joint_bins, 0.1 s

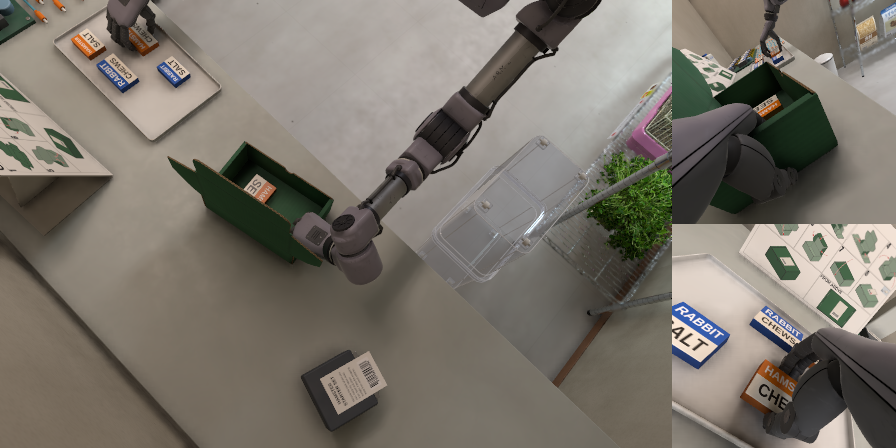R joints -8 52 100 41 -52 17, 462 -531 869, 0 0 -100, 100 -9 0, 45, tips 15 16 124, 23 76 126, 5 77 125, -13 76 122, -33 72 109. L joints 39 -4 63 42 -102 -74, 565 108 867, -12 -11 -99, -3 99 -11, 3, tips 17 -39 122, 21 -58 125, 5 -57 124, -12 -56 121, -30 -57 109. Torso joints 477. Base. Camera 874 239 1961, -31 -9 -95, -62 77 13

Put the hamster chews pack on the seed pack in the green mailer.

127 132 130 130 128 130 81 128 128 128 128 127 128 128 128 128 128 127 127 128 127 128 128 128 128 128 128 128 0 128 128 128 128 128 128 128 128 128 128 128 128 128 128 128 128 128 128 128
